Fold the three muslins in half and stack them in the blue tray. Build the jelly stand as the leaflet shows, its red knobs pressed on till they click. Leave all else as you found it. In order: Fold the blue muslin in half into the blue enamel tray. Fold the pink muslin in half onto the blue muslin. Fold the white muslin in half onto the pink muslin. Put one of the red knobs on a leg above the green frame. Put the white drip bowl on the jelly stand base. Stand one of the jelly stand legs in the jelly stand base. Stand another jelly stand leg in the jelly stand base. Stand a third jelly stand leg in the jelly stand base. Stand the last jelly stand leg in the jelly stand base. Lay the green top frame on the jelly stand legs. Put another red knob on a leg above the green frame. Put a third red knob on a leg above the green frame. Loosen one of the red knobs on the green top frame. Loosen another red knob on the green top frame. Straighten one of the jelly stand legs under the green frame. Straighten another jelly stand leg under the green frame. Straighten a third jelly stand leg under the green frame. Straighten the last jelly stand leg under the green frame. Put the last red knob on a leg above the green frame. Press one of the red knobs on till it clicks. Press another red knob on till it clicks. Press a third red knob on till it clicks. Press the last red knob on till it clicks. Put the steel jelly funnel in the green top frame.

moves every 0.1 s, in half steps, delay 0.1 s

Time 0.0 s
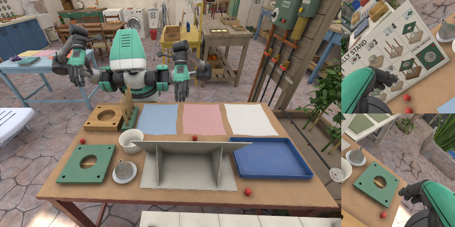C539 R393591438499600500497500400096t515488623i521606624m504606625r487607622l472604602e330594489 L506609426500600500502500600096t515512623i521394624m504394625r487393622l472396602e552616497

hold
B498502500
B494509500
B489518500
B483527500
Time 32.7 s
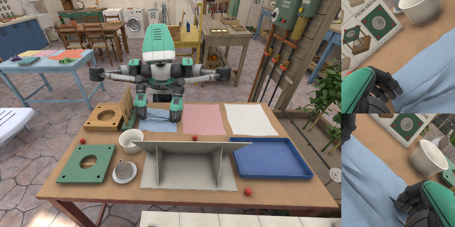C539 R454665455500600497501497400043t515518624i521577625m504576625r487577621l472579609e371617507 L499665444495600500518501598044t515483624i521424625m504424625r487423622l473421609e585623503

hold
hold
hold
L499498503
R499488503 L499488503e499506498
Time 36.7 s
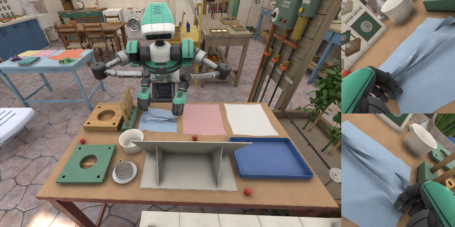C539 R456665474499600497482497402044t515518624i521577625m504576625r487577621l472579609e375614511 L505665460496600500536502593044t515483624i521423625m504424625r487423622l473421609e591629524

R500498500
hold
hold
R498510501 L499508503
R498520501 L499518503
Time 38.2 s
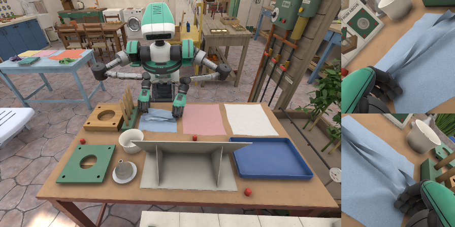C539 R456669474500600498482498402044t515517624i521577625m504576625r487577621l472579609e375616511 L505670460496600500536502593044t515483624i521423625m504424625r487423622l473421609e591630525

hold
L500502500
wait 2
Rt501505500i500495500m500495500r500495500l500495500 Lt500495500i500505500m500504500r500505500l500505500
hold
Rt500505500i500495500m500495500r500495500l501495500 Li500505500m500505500r500505500l500505500
Rt500505500i500495500m500495500r500495500l501495500 L500502500t500495500i500505500m500505500r500505500l500505500
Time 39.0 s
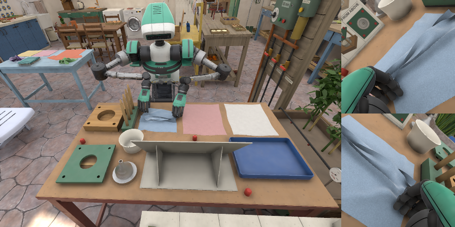C539 R456669474500600498482498402038t515519624i521572625m504571625r487572621l472574609e375616511 L505670460496600500536502593038t515481625i521428625m504427625r488428622l473426609e591630525

Ri500495500m500495500r500495500l500495500 Lt500495500i500505500m500505500r500505500l500505500
Rt501506500i500495500m500495500r500495500l500495500 Lt500495500i500505500m500505500r500505500l500505500
Rt501507500i500495500m500495500r500495500l500495500 Lt500494500i500505500m500505500r500505500l500505500
Rt501502500i500495500m500495500r500495500l500495500 Lt500493500i500505500m500505500r500505500l500505500
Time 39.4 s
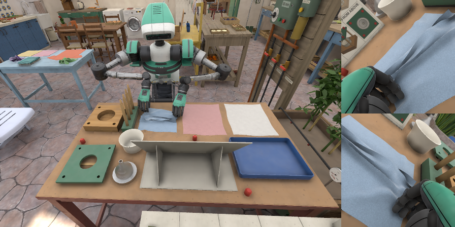C539 R456669474500600498482498402030t514520625i521565625m504565625r487566621l472567609e375616511 L505670460496600500536502593030t515478625i521435625m504433625r488434622l472433609e591630525

Ri500495500m500495500r500495500l500495500 Lt500492499i500505500m500505500r500505500l500505500
Ri500495500m500495500r500495500l500495500 Lt500491499i500505500m500505500r500505500l500505500
Ri500495500m500495500r500495500l500494500 Lt500491499i500505500m500505500r500505500l500505500
Ri500495500m500495500r500495500l500494500 Li500506500m500505500r500505500l500505500
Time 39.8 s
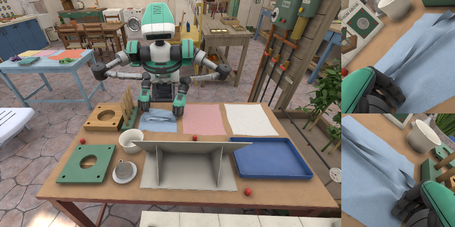C539 R456669474500600498482498402024t515520625i521559625m504558625r487559622l472561609e375616511 L505670460496600500536502593016t515470624i521441626m504438625r488441622l472439609e591630524

Ri500495500m500495500r500495500l500494500 Lt500495500i500506500m500505500r500505500l500505500
Ri500495500m500495500r500495500l500494500 Lt500496500i500506500m500506500r500505500l500505500
Ri500494500m500495500r500495500l501494500 Lt500495500i500506499m500506499r500505500l500505500
Ri500494500m500495500r500495500l501494500 Lt500495500i500507499m500506499r500505500l500505500
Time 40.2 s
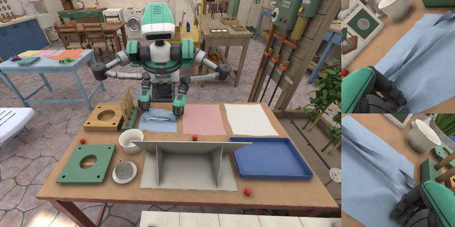C539 R456669474500600498482498402018t515520625i521553626m504552625r487553622l472553610e375616511 L505669460496600499536502593005t515465625i521447626m504443626r487447622l472445609e591630524

Ri500493499m500495500r500495500 Lt500494500m500506500r500505500l501505500
Rt501517497i500493497m500497498r500495500 Lt500494500m500505500r500505500l501504500
Rt503538488i499485493m501493495 Lt500493500i500501500m500505500
Rt507552475i497478488m501489493 Lt500495498i499503499m500502499
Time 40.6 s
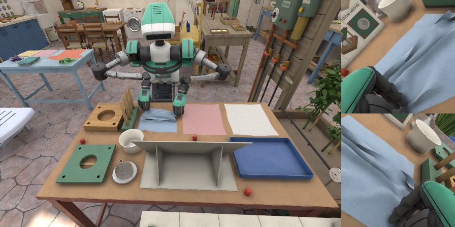C539 R456670474499600498482498402000t515534622i520544623m504546623r487547622l473549610e375616511 L505669460496600499536502593000t515463626i522449626m504449626r487453622l473451609e591630525

Rt507543474i498477486m501489494 Lt502475490i498514495m501507497
Rt501496503i501500500m499502503 Lt506457476i497524488m501512493
Rt501497504 Lt509447464i496531482m501515491
Rt501500503
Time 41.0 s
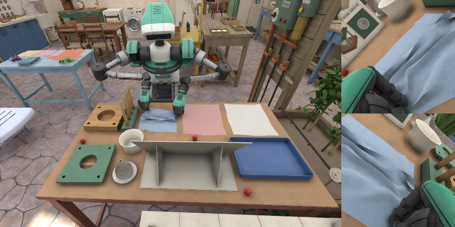C539 R456670474499600497482497402000t514538623i521548625m504546625r487547622l473549610e375616511 L505670460496600500536502593000t514459624i522449626m504451625r487453622l473451609e591630525

Rt501504501
Rt501505500
R500500500t501506500 L500500500
Rt501507500
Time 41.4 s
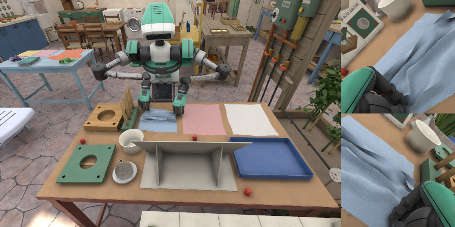C539 R456669474499600497482497402000t514540625i521549625m504547626r487547622l473549610e375616511 L505670460496600500536502593000t514458624i522449626m505450625r487453622l473451609e591630525

hold
R499502498t502517493i499491496m501495497
Rt505538481i497479490m501490494
Rt509552465i495470483m502485491
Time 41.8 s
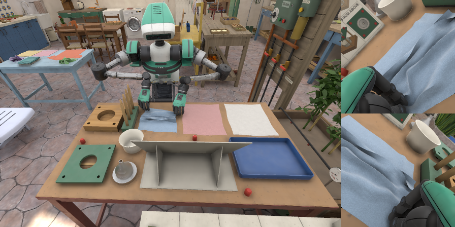C539 R456669474499600497482497402000t514543625i522550625m504548626r487547622l473549610e375616511 L505670460496600500536502593000t514458624i522449626m505450625r487453622l473451609e591630525

Rt509550465i495469482m500484490
R500498500t507546468i495471483m499486491r500502500l499501500
R500494500503500497500t505523486i498489494m500501498r500510501l498507501 L500496500
R499488498504500494500t502488500i500514501m500519501r499527502l497522502 L500492500
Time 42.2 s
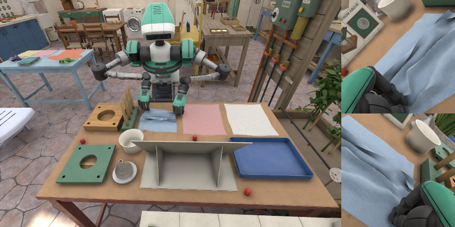C539 R456669474500600498482498402000t514550623i523550625m504549625r487550622l472551610e375616511 L505669460496600500536502593000t514458624i522449626m505450625r487453622l473451609e591630525

R499486496502500495500t502467502i499528501m499531500r500531500l499530501 L500488500
R498484494t501464503i499525501m500525501r501520499l501523499 L500488500
R500488494t500472501i498520499m500517499r501511498 L500486500
R501492491r501506499l502507498 L500486500
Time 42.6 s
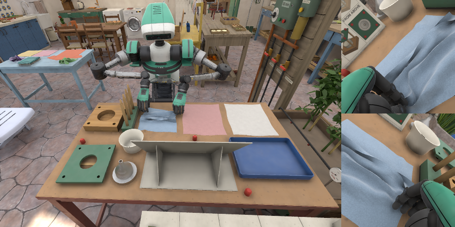C539 R456666473502600499482499402047t515516625i522578626m504579626r487579622l471580610e374615512 L505667460496600500536502593000t514458624i522449626m505450625r487453622l473451609e591630524

R501496491 L500488500
R500498489r500502500 L500490500
R499500492 L500492500
R500500494 L500494500
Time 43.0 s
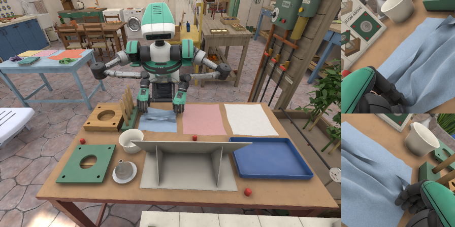C539 R456666471502600499482500402056t515511624i521582625m504582625r488583622l472584609e374614512 L505665460496600500536502593000t514458624i522449626m505450625r487453622l473451609e591629524

R499500496
hold
R499500498
hold
hold
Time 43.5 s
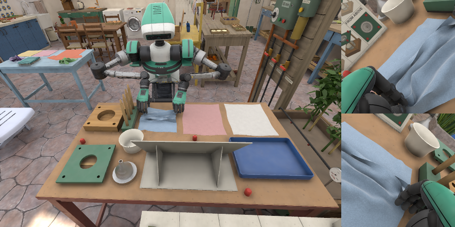C539 R456666470502600499482500402056t515511624i521582625m504582625r487583622l472584609e374614512 L505665460496600500536502593000t514458624i522449626m505450625r487453622l473451609e591629524

R506502504500504500500
R510506509500508500500
R512512510500510500500
R509516507500510500500
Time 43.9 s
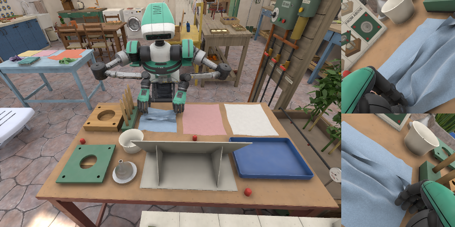C539 R457667471502600499478499402056t515511624i521582625m504582625r487583622l472584609e376616510 L505665460496600500536502593000t514458624i522449626m505450625r487453622l473451609e591629524

R506518504
R501516502
R500514500
R499514503
